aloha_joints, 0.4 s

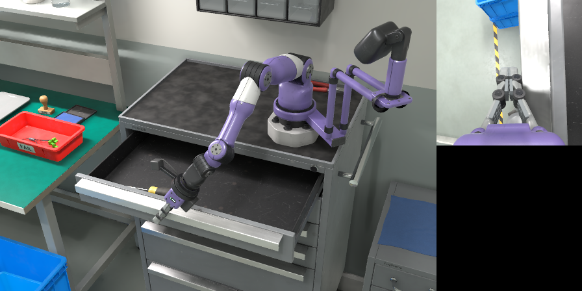R joints -36 65 70 34 22 -115, 455 160 66, 52 -27 -81, -69 -69 -22, 0. Camera 638 1170 963, -27 -78 -56, -94 35 -4
[-0.629, 1.142, 1.225, 0.600, 0.384, -1.999, 0.00]

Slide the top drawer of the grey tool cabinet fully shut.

[-0.608, 0.942, 1.672, 0.606, 0.269, -1.960, 0.00]
